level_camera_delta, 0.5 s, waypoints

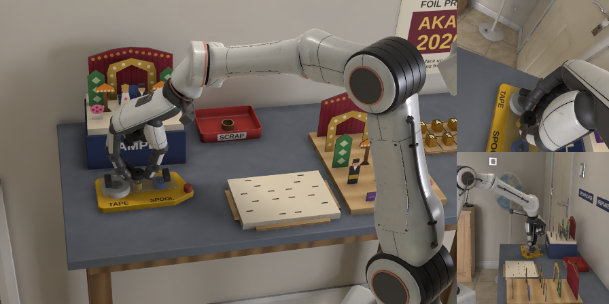R -148 964 1290, 0 100 0, -99 0 12, 21, tips 22 44 176, 34 87 178, 9 86 178, -14 60 80, -31 59 72. Camera 1025, 3 58 82, 100 -4 0

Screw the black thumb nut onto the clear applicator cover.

R500505499500534500485t501515496i499494498m499493497r500500499l501499500
